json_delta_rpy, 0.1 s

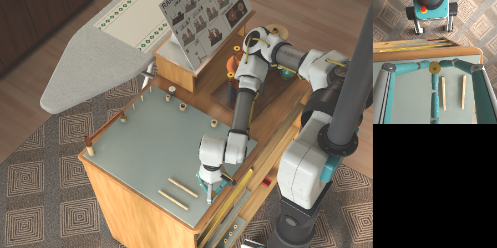R 307 4 56, 1 0 -100, 57 82 0, 19, tips 0 -17 199, 14 8 199, -13 8 199. Base. Camera -146 678 1615, 37 -45 -81, -81 -58 -4

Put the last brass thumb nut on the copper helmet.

{"arm": {"position": {"x": 4.0, "y": -21.8, "z": 8.7}, "rotation": {"roll": -0.2, "pitch": 0.3, "yaw": 4.0}, "grip": 0.03}}
